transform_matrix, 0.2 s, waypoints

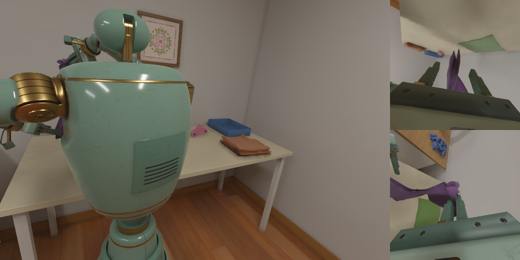R 426 64 516, 81 33 -47, 44 18 88, 7. L 384 160 240, 28 -85 -46, 95 30 2, 70. Base. Camera -566 321 564, 64 -70 -31, -71 -70 11
right matrix: -0.380 0.439 0.815 0.426 0.925 0.179 0.335 0.064 0.001 0.881 -0.474 0.516; gripper: 0.007
left matrix: -0.122 0.953 0.278 0.384 0.440 0.303 -0.845 0.160 -0.890 0.019 -0.456 0.240; gripper: 0.070
base: 0.000 0.000 0.000

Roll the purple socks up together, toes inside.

right matrix: -0.380 0.437 0.815 0.426 0.925 0.178 0.336 0.064 0.001 0.882 -0.472 0.516; gripper: 0.004
left matrix: -0.115 0.961 0.250 0.385 0.459 0.275 -0.845 0.156 -0.881 0.017 -0.473 0.243
